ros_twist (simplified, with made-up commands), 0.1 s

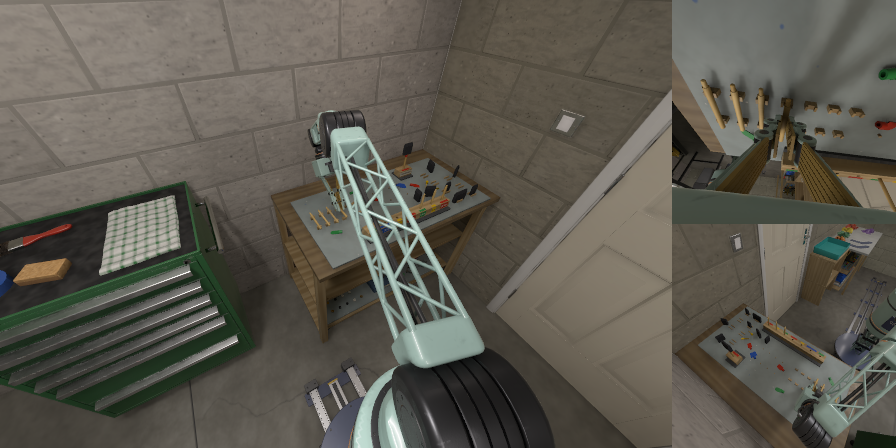R 877 -293 58, -55 -2 -83, 2 -100 1, 9. Base. Camera 52 171 860, 63 -34 -70, -48 -88 0

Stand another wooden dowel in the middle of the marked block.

twist: {linear: {x: -0.064, y: -0.074, z: 0.076}, angular: {x: -0.17, y: -0.36, z: 0.12}}
gripper: {position: 0.000}
cmd_vel: {linear: {x: 0.000, y: 0.000}, angular: {z: 0.00}}
